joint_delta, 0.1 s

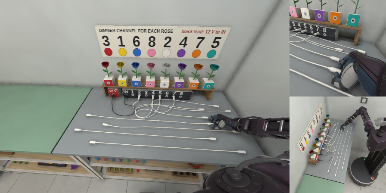R joints 37 103 -97 90 44 24 88, 305 -512 -2, 27 47 -84, 87 -49 0, 1, tips 15 28 90, 15 48 91, 6 37 55, -8 33 50, -18 34 45. Torso joints 636. Base. Camera 126 -36 543, 67 -29 -68, -39 -92 0

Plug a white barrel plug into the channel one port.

R498501502500498500503499t501507497i501493496m500501498r500500498l500500498 B500500500
